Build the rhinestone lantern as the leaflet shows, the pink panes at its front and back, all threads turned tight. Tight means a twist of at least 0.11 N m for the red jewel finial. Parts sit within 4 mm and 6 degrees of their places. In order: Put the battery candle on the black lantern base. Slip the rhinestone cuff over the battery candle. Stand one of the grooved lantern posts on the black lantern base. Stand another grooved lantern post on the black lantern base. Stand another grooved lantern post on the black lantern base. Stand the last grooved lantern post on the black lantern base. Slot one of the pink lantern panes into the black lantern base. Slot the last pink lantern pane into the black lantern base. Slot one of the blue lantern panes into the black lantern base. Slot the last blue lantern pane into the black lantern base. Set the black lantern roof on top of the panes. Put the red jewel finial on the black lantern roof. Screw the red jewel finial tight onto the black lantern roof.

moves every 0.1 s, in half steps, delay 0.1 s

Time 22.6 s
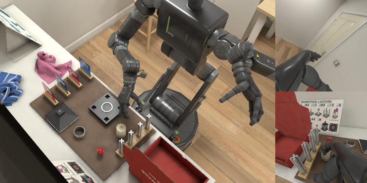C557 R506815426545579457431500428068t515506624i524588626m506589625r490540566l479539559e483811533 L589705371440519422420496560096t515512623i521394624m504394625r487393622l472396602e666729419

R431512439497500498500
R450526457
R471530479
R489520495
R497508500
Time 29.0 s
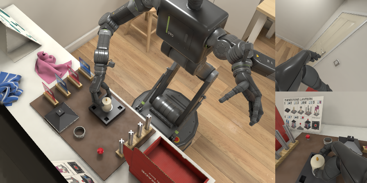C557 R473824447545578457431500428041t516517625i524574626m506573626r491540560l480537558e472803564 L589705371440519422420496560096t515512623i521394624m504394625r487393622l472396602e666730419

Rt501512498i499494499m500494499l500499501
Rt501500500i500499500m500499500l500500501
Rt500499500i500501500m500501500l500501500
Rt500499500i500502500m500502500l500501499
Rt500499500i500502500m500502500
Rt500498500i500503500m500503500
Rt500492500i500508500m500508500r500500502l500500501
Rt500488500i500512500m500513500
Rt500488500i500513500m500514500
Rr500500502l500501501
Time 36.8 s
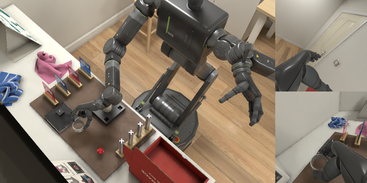C557 R444820415474571435407500537054t517514624i520583626m505582626r490540566l479539560e476797516 L589705370440519422421496561096t515512623i521394624m504394625r487393622l472396602e666729419

R521404529500460500500i500493499m499497499e450482553
R530410541499460502500e454482558
R537424551500460500500e458484566
R549446562500460500500i501498501e465490573
R558468570498462499500i501497501m500499500e473496584
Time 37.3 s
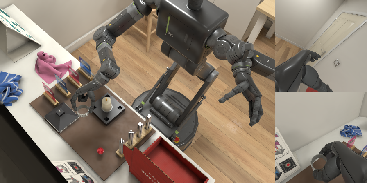C557 R453798424498571429400499503053t517513624i521580625m504580625r490540566l479539560e465793532 L589705370440519422421496561096t515512623i521394624m504394625r487393622l472396602e666730419

R562490576498462499500i501496501e479500593
R562506576501460498500i500494501m499497500
R560526572501460498500i500493500
R554544565501462498500i499493499m500498500
R536566545498468499500
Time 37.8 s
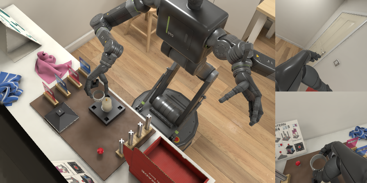C557 R470799443522571433405499469052t517512624i522579627m503578625r490540566l479539560e462793557 L589705371440519422421496561096t515512623i521394624m504394625r487393622l472396602e666730419

R520576527498478499500e511504564
R506570512501488498500
R500550503
R497528500
hold
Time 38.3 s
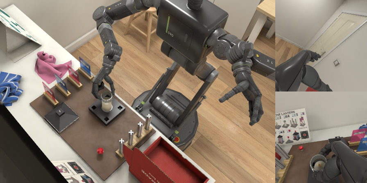C557 R474814448531571437410500456052t517511624i521578626m504578625r490540566l479539560e465795566 L589705371440519422420496560096t515512623i521394624m504394625r487393622l472396602e666730419

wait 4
R498500499
hold
hold
R497498500
hold
hold
R497502498503500502500
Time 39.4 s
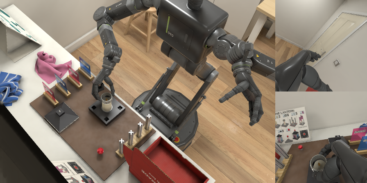C557 R474815448531571437410500456052t517511624i521578626m504578625r490540566l479539560e465795566 L589705371440519422420496560096t515512623i521394624m504394625r487393622l472396602e666730419

R498506496508500506500
R499506494508500506500
R500504497507500505500
R498504499
R497504500
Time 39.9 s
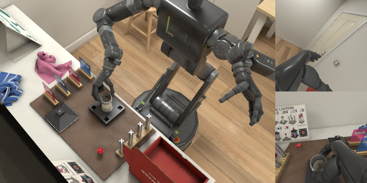C557 R474816447528575441410499456052t517511624i521578626m504578625r490540566l479539560e464796563 L589705371440519422420496560096t515512623i521394624m504394625r487393622l472396602e666730419

R499506502
R499508502
R499512502
R497516500
R497522500
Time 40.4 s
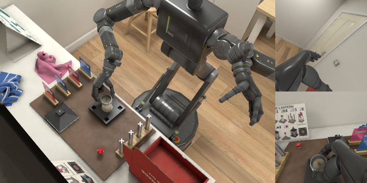C557 R474819447528575441410499456052t517511624i521578626m504578625r490540566l479539560e465797563 L589705371440519422420496560096t515512623i521394624m504394625r487393622l472396602e666730419

R497530500
R500536500
R499540502
R499540502
R499536502
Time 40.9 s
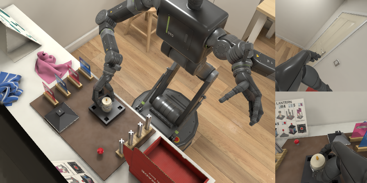C557 R474828447528575441410499456052t517511624i521578626m504578625r490540566l479539560e468800565 L589705371440519422420496560096t515512623i521394624m504394625r487393622l472396602e666730419

R500528500e506504502
R498518499
R497510500
R499506502
hold
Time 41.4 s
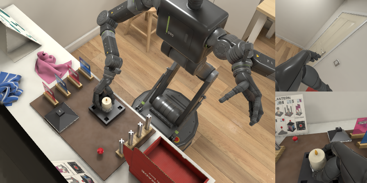C557 R474833447528575441410499456052t517511624i521578626m504578625r490540566l479539560e469801565 L589705371440519422420496560096t515512623i521394624m504394625r487393622l472396602e666730419

hold
R497500500t500503500i500501500m500501500
Rt499500500i499500500m499500500
Rt500499500i500501500m500501500
Rt500498500i500501500m500502500
Rt500497500i500502500m500503500
Rt500497500i500503500m500503500
Rt499493500i501509500m501509500
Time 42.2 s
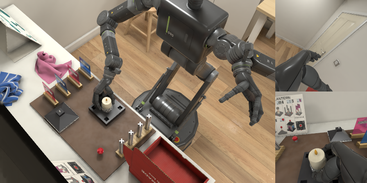C557 R474833447528575441410499456057t517509624i521581626m504581625r490540566l479539560e469801565 L589705371440519422420496560096t515512623i521394624m504394625r487393622l472396602e666730419

Rt499496500i502508500m502508500
Ri502505499
Rt499500500
hold
Rm501500500
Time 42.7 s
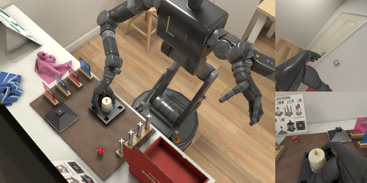C557 R474833447528575441410499456070t515504624i523589625m506589625r490540566l479539560e469801565 L589705371440519422420496560096t515512623i521394624m504394625r487393622l472396602e666730419

R499498502i501500500
hold
R499486502
R500470500
R499444494500496500500
R502418487500492500500
R509406467500488500500
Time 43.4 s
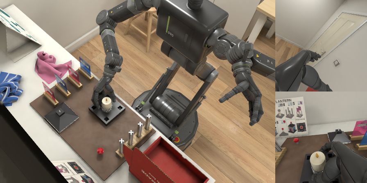C557 R474825447529575441411499454070t515504624i524589625m506589625r490540566l479539560e466798563 L589705371440519422420496560096t515512623i521394624m504394625r487393622l472396602e666730419

R520416441500484500500e470472428
R527434416501484498500e479478405
R531452402501484498500e493484392
R533464394498482499500e504488390
R535474395498482499500e514486394
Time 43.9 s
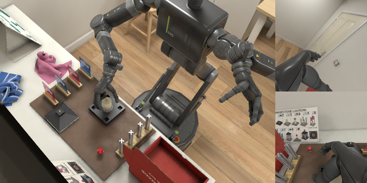C557 R481807428537575446418500443070t515504624i524589625m506589625r490540566l479539560e463792539 L589705371440519422420496560096t515512623i521394624m504394625r487393622l472396602e666730419

R535476392498484499500e519482393
R535480392498484499500e525476395
R534484397498484499500e529472400
R534486397498484499500
R528494412500488500500
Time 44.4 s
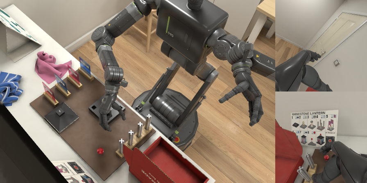C557 R491802400546575452428500431070t515504624i524589625m506589625r490540566l479539560e469786513 L589705370440519422420496560096t515512623i521394624m504394625r487393622l472396602e666729419

R521502436
R510506465
R504504488498500499500
hold
hold
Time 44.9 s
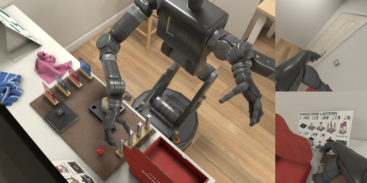C557 R495803388549574454431500427070t515504624i524589625m506589625r490540566l479539560e474783505 L589705370440519422420496560096t515512623i521394624m504394625r487393622l472396602e666729419

R498500503
hold
hold
hold
R499498504
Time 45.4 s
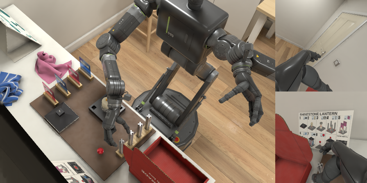C557 R495803388549574454431500427070t515504624i524589625m506589625r490540566l479539560e474784505 L589705370440519422420496560096t515512623i521394624m504394625r487393622l472396602e666729419

hold
hold
hold
R498506503t500506500i500494500m500494500
R497514505t500511500i500488500m500489500
R495524504t500512500i500487500m500488500
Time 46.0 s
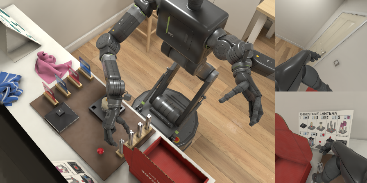C557 R495804388549574454431500427059t515509624i524583625m506583625r490540566l479539560e474785505 L589705370440519422420496560096t515512623i521394624m504394625r487393622l472396602e666729419

R498530503t500511500i500488500m500488500
R499532502t500510500i500488500m500488500
R499528502t500509500i500488500m500488500
R499518502t500510500i500488500m500487500
R500510503t500510500i500495500m500494500
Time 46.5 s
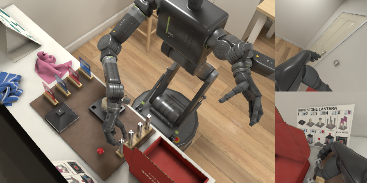C557 R494812388549574454431500427023t515525625i524563625m506564626r490540566l479539560e476788506 L589705370440519422420496560096t515512623i521394624m504394625r487393622l472396602e666729419

Rt500510500i500495500m500495500
Rt500505498i499496499m500496498r500500499
Rt501511496i498491497m499492496r500500497l500500498
Rt502519493i498489496m499489495l501500497
Rt502520493r500500497
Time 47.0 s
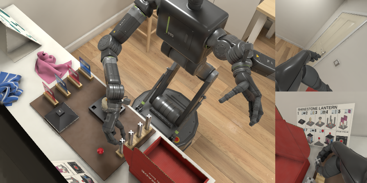C557 R494812388549574454431500427013t515531624i524559625m506559625r490540564l479539558e476788507 L589705370440519422420496560096t515512623i521394624m504394625r487393622l472396602e666729419

Rt502521493i498489497m500489496r500500497l501501497
Rt502517494i498490497m500492497r500500497
Rt501514496i498492498m500493498r500500497l500500498
Rm499494498r500500497l500500498
Rt501513496l500500498
Ri499493497m500495498r500501498l500501498
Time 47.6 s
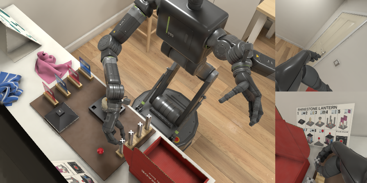C557 R494812388549574454431500428012t515531624i524558626m506558625r491540559l479540554e476788507 L589705370440519422420496560096t515512623i521394624m504394625r487393622l472396602e666729419

Rt501512496m500495498l500501498
R502498501t501511496r499501499
Rt501511497r499501499l500501499
Rt501514496
Rt501515496i498493498m500495498r500501499
Rr500501499
Ri498492497l501499503
Rm500494498
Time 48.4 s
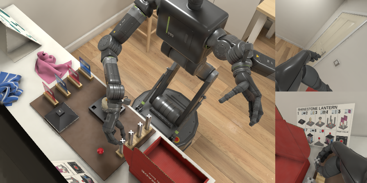C557 R494812388549574454431500427012t515531624i523558626m506558625r490542556l478541552e476788506 L589705370440519422420496560096t515512623i521394624m504394625r487393622l472396602e666729419

Rl501499503
Rl501499502
Rl501499502
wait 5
R499482502
R499466502
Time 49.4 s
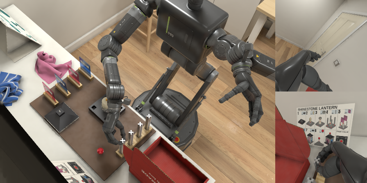C557 R494812388549574454431500428012t515531624i523558625m506558625r490542556l479539555e476788506 L589705370440519422420496560096t515512623i521394624m504394625r487393622l472396602e666729419

R499450504e486476495
R497444508
R484444526
R472450546
R457460568
